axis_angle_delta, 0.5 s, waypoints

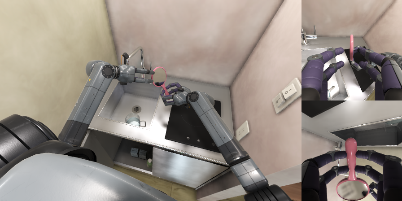R 684 245 976, 24 87 -43, -97 22 -11, 20, tips 22 -20 155, 22 19 155, -22 16 155, -22 -17 155. L 613 329 1125, 73 -46 -50, -24 -87 44, 44, tips 22 31 176, 22 -32 176, -22 -32 176, -22 32 176. Camera 116 37 1638, 55 30 -78, 48 -88 0

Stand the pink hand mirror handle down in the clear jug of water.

right position: 0.0 0.0 0.0; rotation: 0.86 0.50 0.04 0.1; gripper: 0.5; thumb: 0.0 0.7 -0.4; index: 0.0 -1.2 -0.6; middle: 0.0 -1.2 -0.7; ring: 0.0 1.3 -0.7
left position: 5.0 -2.7 -3.1; rotation: -0.09 0.97 -0.22 2.6; gripper: 3.4; thumb: 0.0 -0.4 0.0; index: 0.0 0.5 0.0; middle: 0.0 0.5 0.0; ring: 0.0 -0.4 0.0
